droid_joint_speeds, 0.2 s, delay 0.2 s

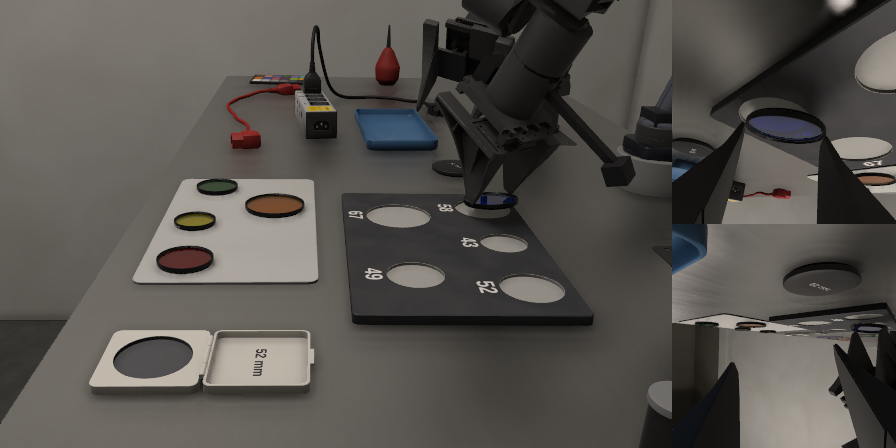R joints 41 -38 159 0 78 -19, 262 -98 75, 49 70 -51, -86 48 -17, 75. L joints 37 -22 143 28 81 -15, 248 137 40, 30 -43 -85, 82 58 0, 59. Camera 452 859 287, -4 -93 -37, -100 3 2

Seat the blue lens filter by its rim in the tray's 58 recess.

[0.00, 0.00, 0.00, 0.00, 0.00, 0.00, 0.00, 0.09, 0.13, 0.00, -0.14, 0.05, 0.08, 0.23]
